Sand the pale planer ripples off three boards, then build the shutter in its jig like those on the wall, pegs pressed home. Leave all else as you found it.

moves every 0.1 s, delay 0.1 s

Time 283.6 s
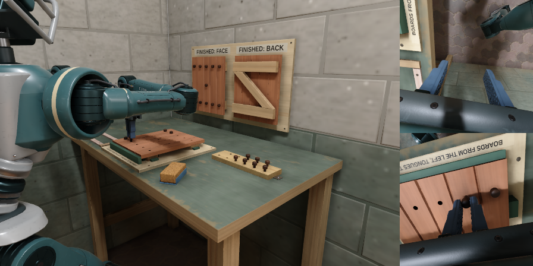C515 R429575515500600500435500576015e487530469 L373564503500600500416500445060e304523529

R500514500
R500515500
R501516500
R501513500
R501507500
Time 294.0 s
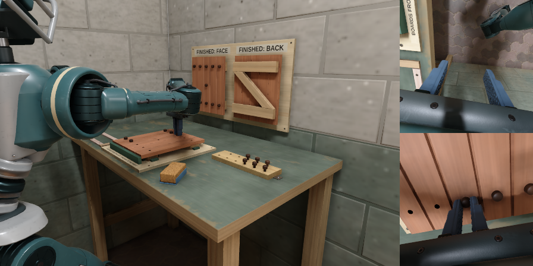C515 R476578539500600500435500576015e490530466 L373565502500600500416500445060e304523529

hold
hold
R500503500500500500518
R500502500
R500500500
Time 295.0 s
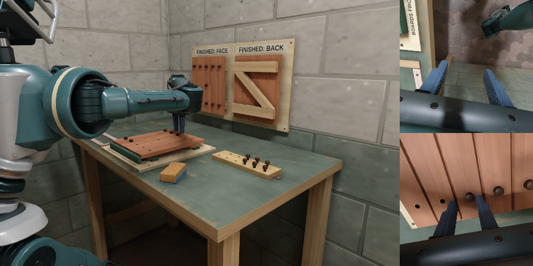C515 R480573535501600500435500576033e493528462 L373565503500600500416500445060e304523529

R538499465
R539500464
R540500464
R540500464
R540500464
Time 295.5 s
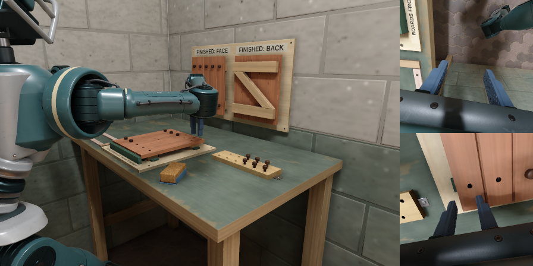C515 R499573518500600501435500576033e502528446 L373565503500600500416500445060e304523529

R540500463
R540500463
R539500464
R540500464
R540500464
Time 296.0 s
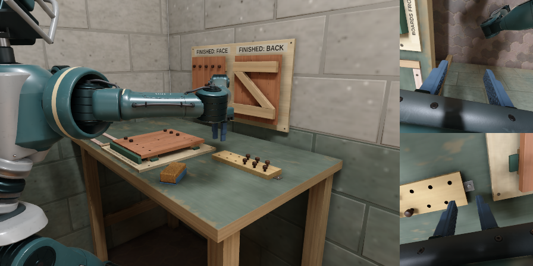C515 R523573497500600501435500576033e508527424 L373565503500600500416500445060e304523529

R540500463
R539502464
R534509468
R527517475
R516522485
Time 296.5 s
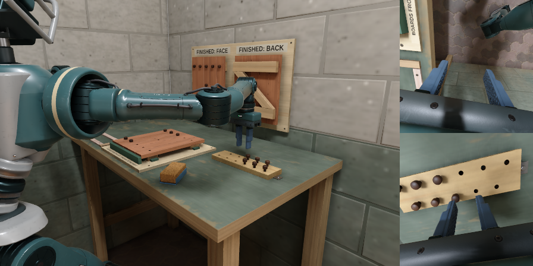C515 R542577479500600500435500576033e508527413 L373565503500600500416500445060e304523529

R506521495
R501513500
hold
hold
R499500500
hold
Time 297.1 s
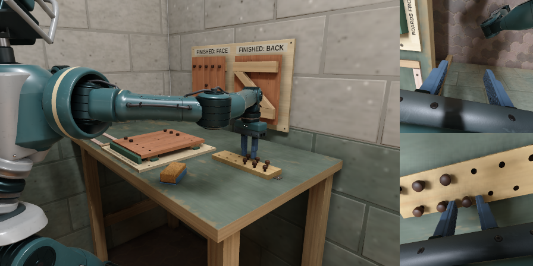C515 R544582478500600500435500576033e508528413 L373565503500600500416500445060e304523529

R500500500500500500468
hold
hold
hold
hold
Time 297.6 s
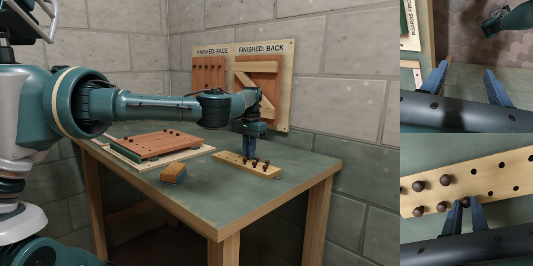C515 R543582478500600500435500576015e508528413 L373565503500600500416500445060e304523529

hold
R500498500
R500490500
R499480500
R494468502
R486462505
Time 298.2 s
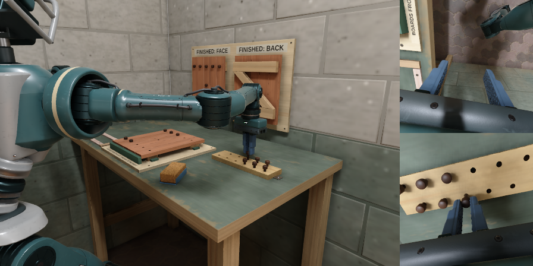C515 R543576478500600500435500576015e508527413 L373565503500600500416500445060e304523529

R471471509
R458484512
R451494514e500497498
R450498514e501498502
R449500515e501499506
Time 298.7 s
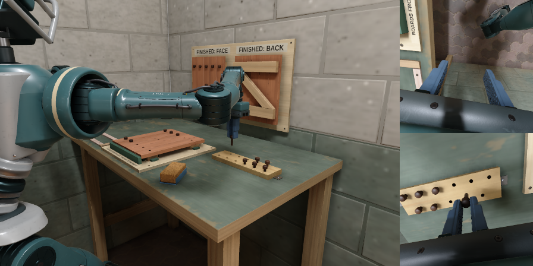C515 R524565484501600500435500576015e508525412 L373564503500600500416500445060e304522530

R449501515e501500510
R449500515
R449500515
R449500515
R450500515
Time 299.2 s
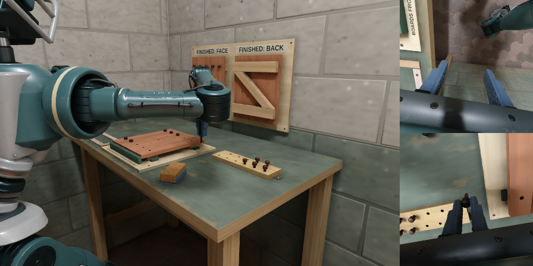C515 R496566491501600500435500576015e508526421 L373565503500600500416500445060e304522529

R450500515
R449500515500500501500e497499530
R449500515
R450500515
R449500514
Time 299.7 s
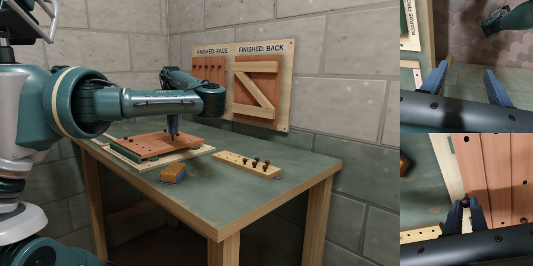C515 R469566499500600500435500576015e505526438 L373565503500600500416500445060e304523529

R450500514
R452500514
R455500513
R465500510
R476500507e490495518
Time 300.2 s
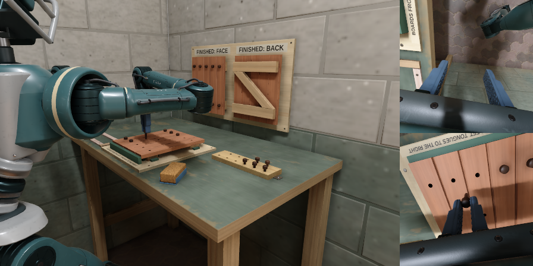C515 R445566505500600500435500576015e498526455 L373565503500600500416500445060e304523530

R488500504e494495509
Re499499502
hold
hold
R499506497
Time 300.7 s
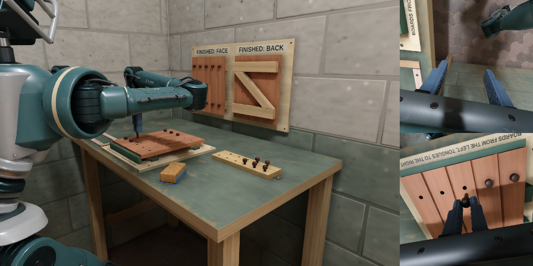C515 R439566507500600500435500576015e495525460 L373565503500600500416500445060e304523529

R497511495
R498511497
R499508499
R500506500
R500505500
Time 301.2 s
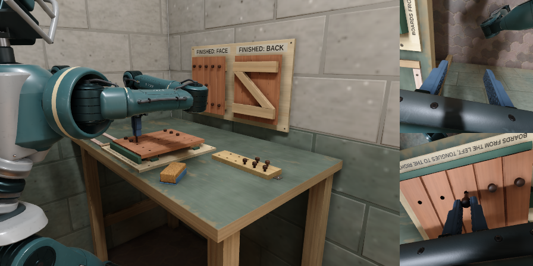C515 R438570506500600500435500576015e495527460 L373565503500600500416500445060e304523529

R500505500
R500506500
R500508500
R500510500
R500512500
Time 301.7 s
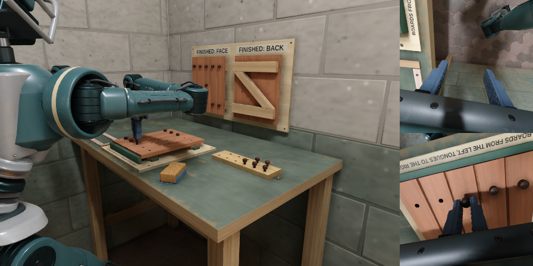C515 R438574506500600500435500576015e495529459 L373565503500600500416500445060e304523529

R500513500
R500514500
R500515500
R501517499
R501514499
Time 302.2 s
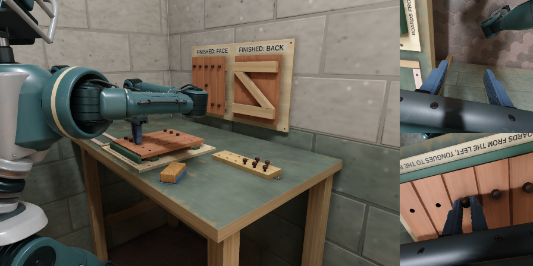C515 R438578506500600501435500576015e495531459 L373565502500600500416500445060e304523529

R500507499
R500502499
R500501499
hold
hold
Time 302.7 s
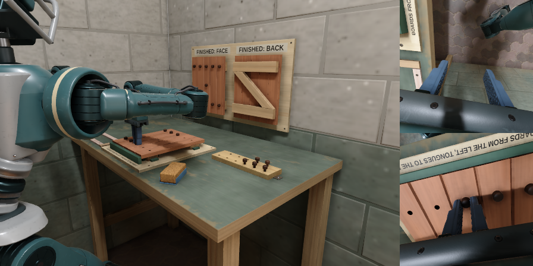C515 R438579506500600501435500576015e495532459 L373565503500600500416500445060e304523529

hold
R500501499499500500518
R501500499
R500499500
R500497501
R502490500
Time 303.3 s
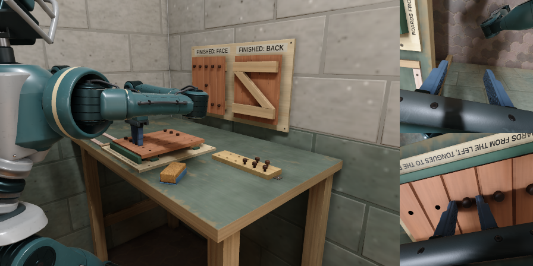C515 R438579505500600500435500576033e495531459 L373565503500600500416500445060e304523529

R507484498
R522486492
R537492486
R545498482
R547500481
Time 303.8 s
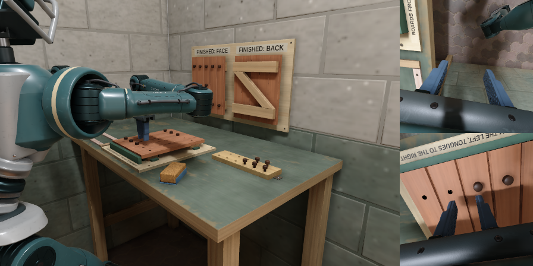C515 R449573501500600500435500576033e502529447 L373565503500600500416500445060e304523529

R548500481
R548500481
R549500481
R548500481
R548501481
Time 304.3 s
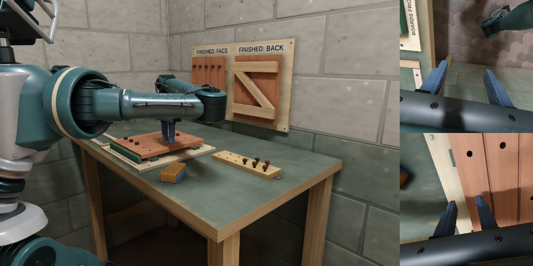C515 R475573491499600500435500576033e508528423 L373565503500600500416500445060e304523529

R548501481
R548500481
R548500481
R548500481
R548500481
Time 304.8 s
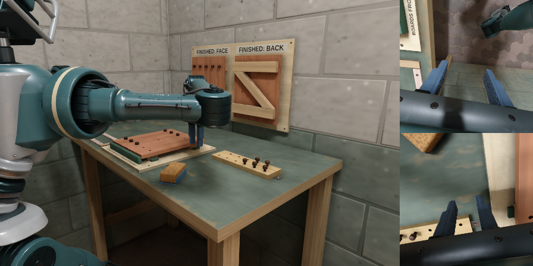C515 R501573481499600500435500576033e507526407 L373565503500600500416500445060e304523529

R548500481
R548500481
R548500481
R547502482
R540510484500500499500
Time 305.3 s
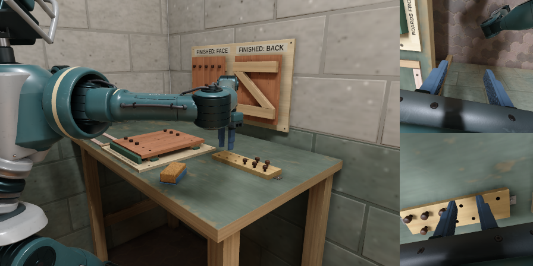C515 R525573473499600500435500576033e506525401 L373565503500600500416500445060e304523529

R531518487
R518522493
R506520498
R500512500
hold
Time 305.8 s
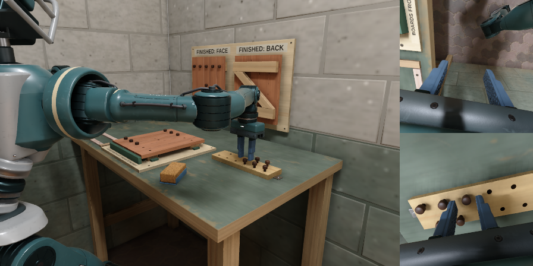C515 R539582467500600500435500576033e506526400 L373565503500600500416500445060e304523529

R500500500
hold
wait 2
R500500500500500500468
hold
hold
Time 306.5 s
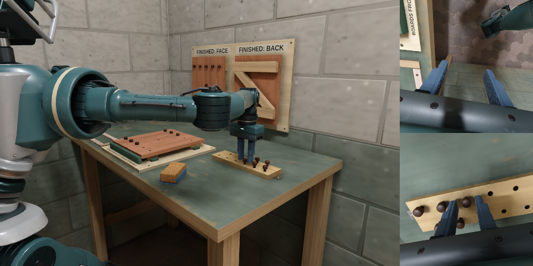C515 R539582467500600500435500576025e506526400 L373565503500600500416500445060e304523529

hold
hold
hold
R500495500
R500485500
R497473503
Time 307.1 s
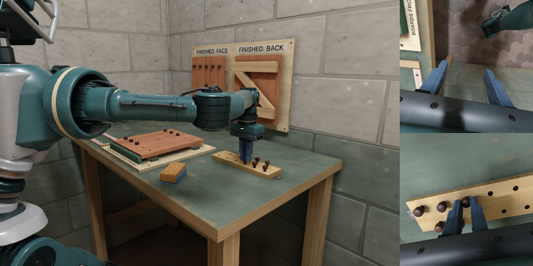C515 R539581467500600500435500576015e506526400 L373565503500600500416500445060e304523529

R491463507
R481465514
R468477522e502496512 Le500500499
R460490528
R456497530
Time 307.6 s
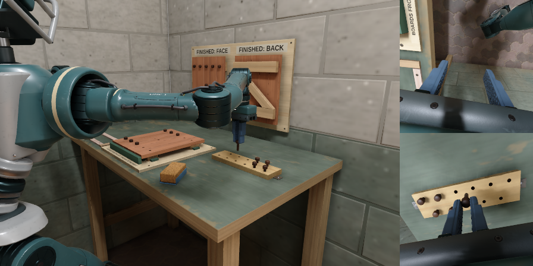C515 R528566474501600500435500576015e507525405 L373564503500600500416500445060e304522530

R456501530
R456501531
R456500531
R456500530
R457500530e500496532
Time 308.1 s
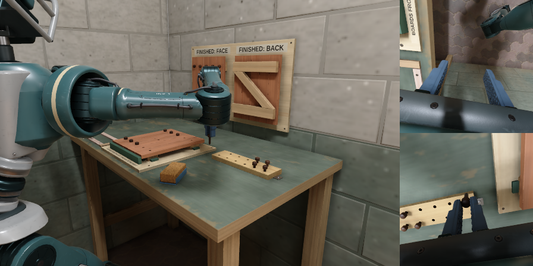C515 R504565490501600500435501576015e508527420 L373565503500600500416500445060e304523530

R457500531e498494533
R456499531
R455500530
R457500530
R457500530
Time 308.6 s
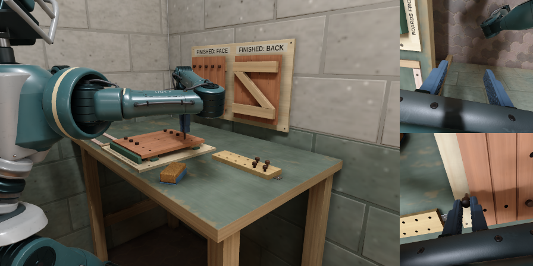C515 R480565506501600500435501576015e504526441 L373565503500600500416500445060e304523530

R457500530
R459501529
R465500524
R474500517
R485500510
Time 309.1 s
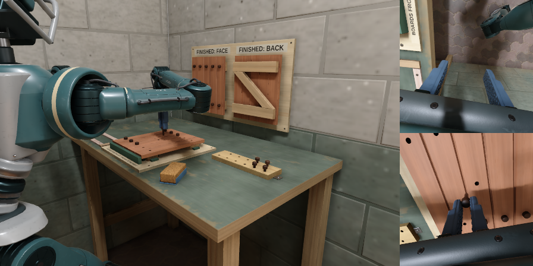C515 R461566520501600499435501576015e497526457 L373565503500600500416500445060e304523530

R494500505
hold
hold
hold
R499506498
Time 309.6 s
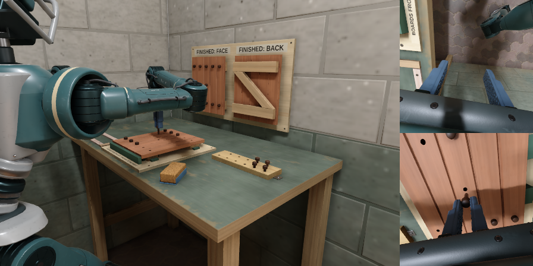C515 R457566523500600500435500576015e494526461 L373565503500600500416500445060e304523530

R499511497
R500511498
R500509499
R500507500
R500505500
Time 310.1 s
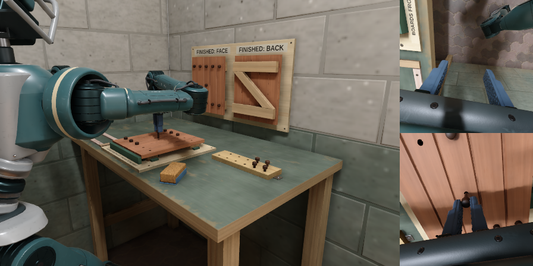C515 R457570522500600500435500576015e495529460 L373565503500600500416500445060e304523530

R500505500
R500506500
R500508500
R500510500
R500512500
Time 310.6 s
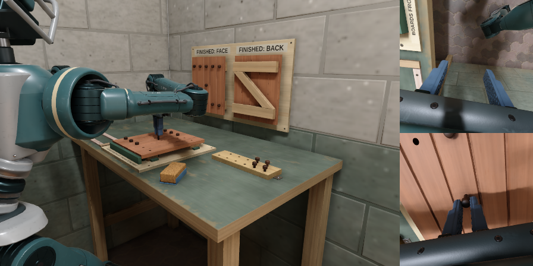C515 R457574522500600500435500576015e495530459 L373565503500600500416500445060e304523530

R500513500
R500513500
R500516500
R500517500
R500513499
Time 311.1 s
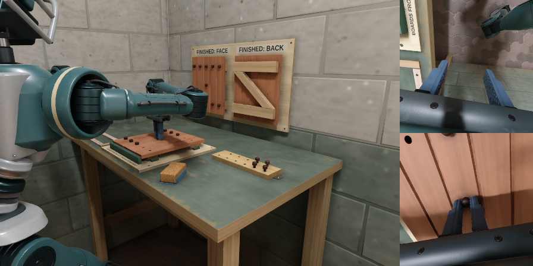C515 R457578522500600500435500576015e495532459 L373565502500600500416500445060e304523530

R500508499
R500503499
hold
R500502499
hold
hold
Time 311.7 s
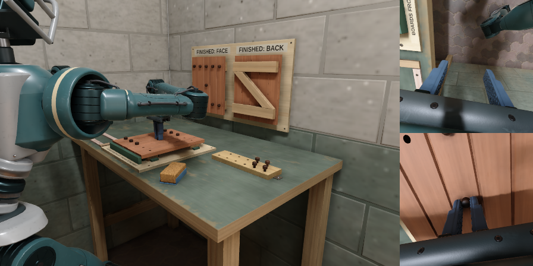C515 R457578522500600500435500576015e495532459 L373565503500600500416500445060e304523530

R500502499500500500518
R500501499
hold
R500497500
R502490499
R506484497
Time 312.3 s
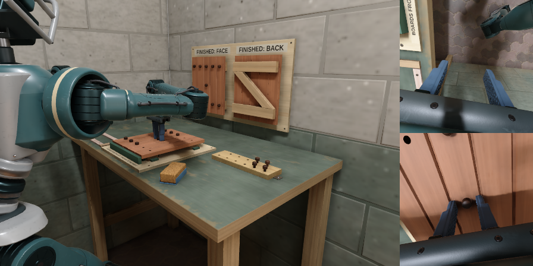C515 R457578522500600500435500576033e495531459 L373565503500600500416500445060e304523530

R520487489
R534493481
R542497476
R544499475e516496462
R545500474e514496461
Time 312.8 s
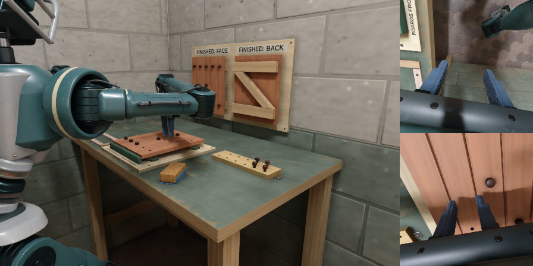C515 R472573514500600501435500576033e503529444 L373565503500600500416500445060e304523530

R545501474499500500500e511496464
R544501475
R544500475
R545500474
R545500475
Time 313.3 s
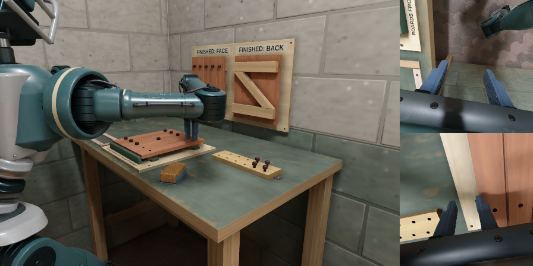C515 R494573501500600500435500576033e507528429 L373565503500600500416500445060e304523530

R545500475
R544500474
R544500474
R544500475
R545500475
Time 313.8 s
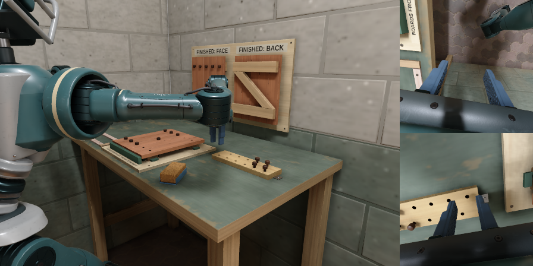C515 R520573486500600500435500576033e508527413 L373565503500600500416500445060e304523530

R544500474
R544500474
R543502475
R538510479
R529519483
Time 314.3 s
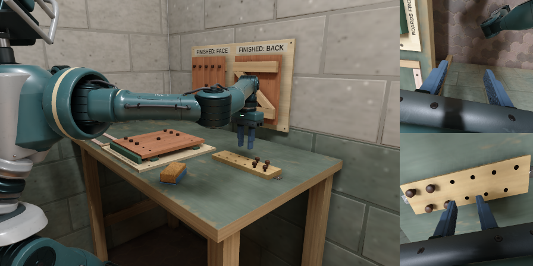C515 R544574473499600500435500576033e508527409 L373565503500600500416500445060e304523530

R516522491
R505520497
R500511500
hold
R500500500
